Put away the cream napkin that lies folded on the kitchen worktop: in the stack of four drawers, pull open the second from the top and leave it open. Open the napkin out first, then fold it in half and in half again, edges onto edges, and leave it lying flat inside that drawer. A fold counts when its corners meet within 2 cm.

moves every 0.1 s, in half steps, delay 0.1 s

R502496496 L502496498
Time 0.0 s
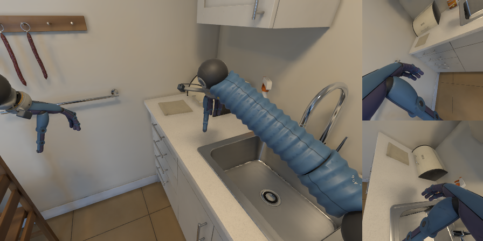C530 R529586401500600500536500593116t515473639i523611642m506611642r489611637e592583290 L396588375500600500464500407116t515527639i523389642m506389642r490388637e285598326

E510504
E535515
L502496496 E569529
E599541
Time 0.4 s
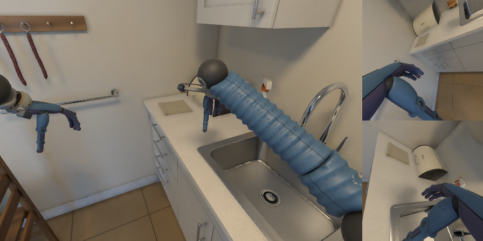C530 R529586401500600500536500593116t515473639i523611642m506611642r489611637e592583290 L396588375500600500464500407116t515527639i523389642m506389642r490388637e285598326

R500496498 E615548
E613547
E592538
E558524
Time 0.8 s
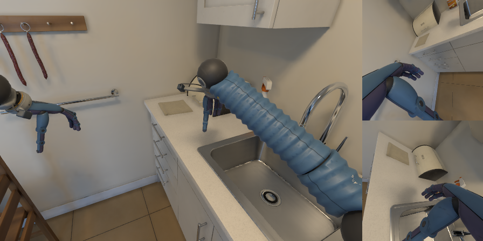C530 R529586401500600500536500593116t515473639i523611642m506611642r489611637e592583290 L396588375500600500464500407116t515527639i523389642m506389642r490388637e285598326

hold
hold
hold
hold
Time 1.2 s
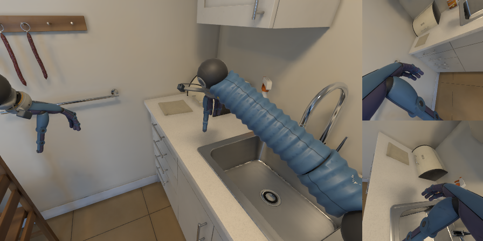C530 R529586401500600500536500593116t515473639i523611642m506611642r489611637e592583290 L396588375500600500464500407116t515527639i523389642m506389642r490388637e285598326

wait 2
Rt500502501i500498500m500498500r500498500 L502500501t500499501i500502500m500502500r500502500
Rt500505502i500495500m500495500r500495500 L505502503t500496502i500505500m500505500r500505500
Rt500507502i500492500m500492500r500492500 L505502503t500493502i500508500m500508500r500508500
Rt500509502i500490500m500490500r500490500 Lt500490502i500510500m500510500r500510500
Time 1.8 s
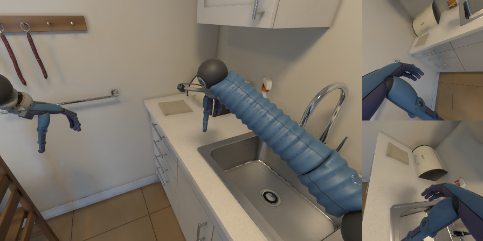C530 R529586401500600500536500593116t515476640i523607642m506607642r489608637e592583290 L397589376500600500464500407116t515525640i523393642m506393642r490392637e285598326

Rt500510501i500490500m500489500r500489500 Lt500489501i500511500m500511500r500511500
Rt500508503i500490500m500489500r500489500 Lt500491503i500511500m500511500r500511500
Rt500510500i500490500m500489500r500490500 Lt500489500i500510500m500511500r500510500
Rt500508499i500489500m500490500r500490500 Lt500489500i500510500m500510500r500510500
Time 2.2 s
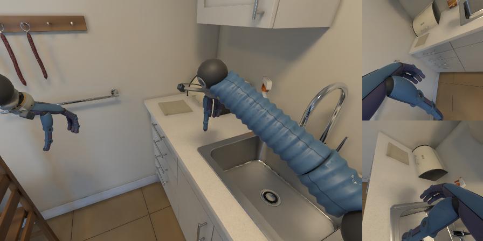C530 R529586401500600500536500593091t515487643i523594642m506593642r490594637e592583290 L397589376500600500464500407090t515512643i523407642m506407642r490406637e286598326

R502496497t500504498i500489500m500490500r500490500 L502494497t499490498i500510500m500510500r500510500
R503494495t500503499i500489500m500489500r500489500 L503492495t499495499i500511500m500511500r500511500
Rt500508499i500489500m500489500r500489500 Lt500496498i500511500m500511500r500511500
Rt500510500i500489500m500489500r500489500 Lt501495499i500511500m500511500r500511500
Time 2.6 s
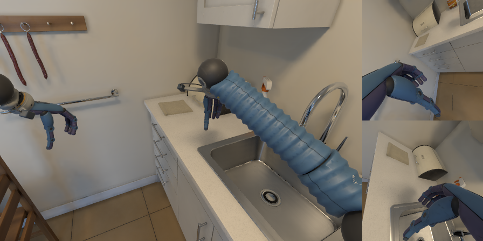C530 R529586401500600500536500593072t515493642i523579642m506580642r490580637e592583290 L397589376500600500464500407067t514502643i523420642m506420642r490420637e286598326

Rt500508501i500489500m500489500r500489500 L500496496t500495501i500511500m500511500r500511500
Rt500508501i500490500m500490500r500489500 Lt500492501i500505500m500505500r500505500
Rt500510501i500495500m500495500r500495500 Lt500490501i500504500m500504500r500504500
Rt500511501i500497500m500497500r500497500 Lt500489501i500502500m500502500r500502500
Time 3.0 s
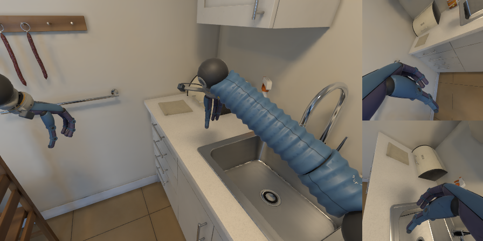C530 R529586401500600500536500593046t515505644i523566642m506566642r490566637e592583290 L397589376500600500464500407048t515495644i523432642m506431642r490431637e286598326

Rt500511501 Lt500499500m500501500 E488496
Rt500501501i500498500 Lt500498500i500503499m500502499 E463488
Rt500502500i500497499m500498499 Lt500498500 E429476
Rt500501500 Lm500502500 E398466
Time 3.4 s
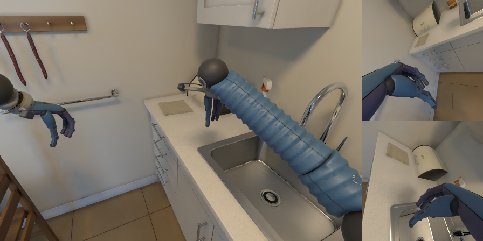C530 R529586401500600500536500593035t515514645i523564642m506564642r490565637e592583290 L397589376500600500464500407040t515489644i523435642m506434642r490433637e286598326

R502496496 Li500501500 E378459
E375458
Lt500499500 E389463
E418473
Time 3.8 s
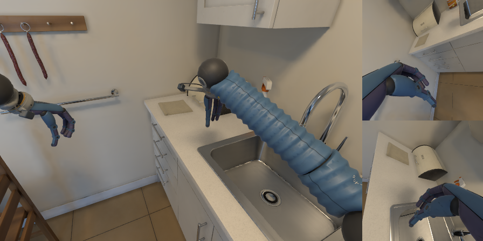C530 R529586401500600500536500593031t515516645i523562641m506563641r490565637e592583290 L397589376500600500464500407036t515486644i523436641m506435642r490433637e286598326

Lt500499500
Lt500499500
hold
hold
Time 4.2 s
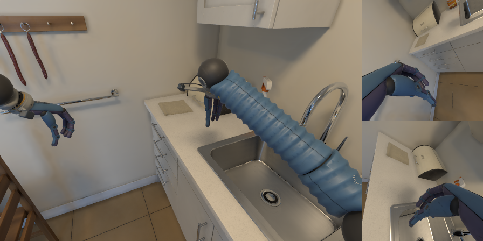C530 R529586401500600500536500593031t515516645i523562641m506563641r490565637e592583290 L397589376500600500464500407034t515485644i523436641m506435642r490433637e286598326

Lt500499500
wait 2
Rt500504501i500498500m500499500 L501496498i500498501m500498500
Rt499500500i500502501m500501501 L503498503502498500500
Rt499502500 L508502515501494498500m500499500
Rt500504500i500499500m500499500 L513508528503492495500i500499500e508506508
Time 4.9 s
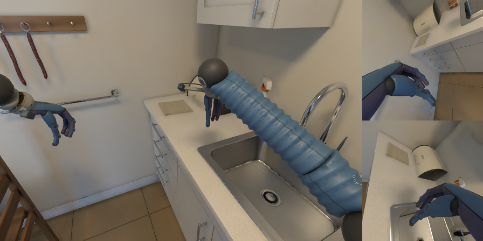C530 R529586401500600500536500593030t515517645i523562642m506563642r490565637e592583290 L397589377501600500465500406035t515484644i523435642m506434642r490433637e286598326

Rt501512500i499494498m500497499 L518514541505488495500e511504512
Rt500499499i500501500m500501500 L521520553507484494500e516506517
Rt500497499 L526526566508480492500e519508520
L531532579510476491500e524506525
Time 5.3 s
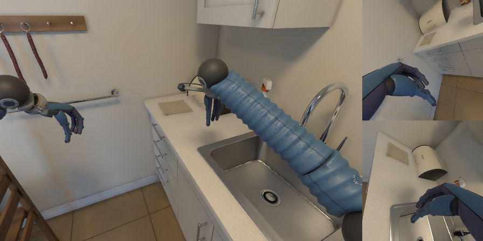C530 R529586401500600500536500593025t515522645i523561641m506563642r490565637e592583290 L401593387505600504475505403035t515484644i523434642m506434642r490433637e288599329

L533538589512474491500e527508529
L535546597516474490500e532508530
L539554604520472489500e534514533
L540558608522472491500e537512534
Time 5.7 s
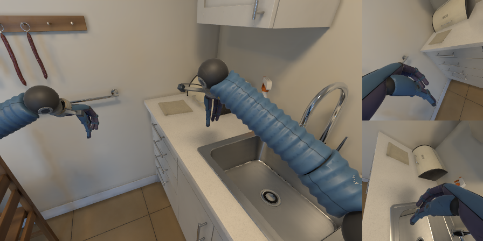C530 R529586401500600500536500593029t515520644i523563642m506564642r490565637e592583290 L408603408510599514494514401035t515484644i523434642m506434642r490433637e294600335

L540566608525474492500e544512537
L540568610529476493500e541508536
L543572605534480494500e548508538
L544576601536486496500e550512538
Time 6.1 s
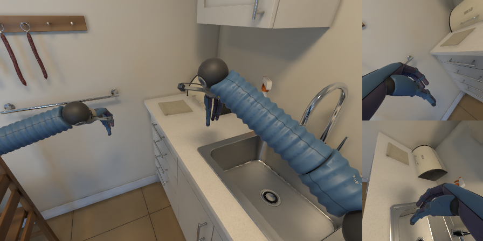C530 R529586401500600500536500593029t515520644i523563642m506564642r490565637e592582290 L417617432511594533513531406035t515484644i523434642m506434642r490433637e302601342

L545574594538492497500e549508536
L546576584539496501500e552504537
L550574574540502503500e554502537
L552574564538510503500e553502535
